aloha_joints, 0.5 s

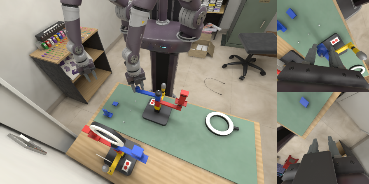R joints 18 35 19 103 0 23 -68, 418 -305 197, -1 0 -100, 77 -64 -1, 33. L joints -30 31 29 95 -6 25 78, 394 7 192, 1 5 -100, -67 74 3, 39. Torso joints 841. Base. Camera 806 265 765, -53 -33 -78, -41 90 -11
[-0.525, 0.547, 0.508, 1.663, -0.107, 0.439, 1.361, 0.41, 0.312, 0.616, 0.335, 1.798, 0.003, 0.401, -1.190, 0.36, 0.841, 0.000, 0.000, 0.000]

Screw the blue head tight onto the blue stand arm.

[-0.525, 0.540, 0.515, 1.662, -0.108, 0.436, 1.470, 0.23, 0.312, 0.615, 0.335, 1.798, 0.002, 0.401, -1.190, 0.36, 0.841, 0.000, 0.000, 0.000]
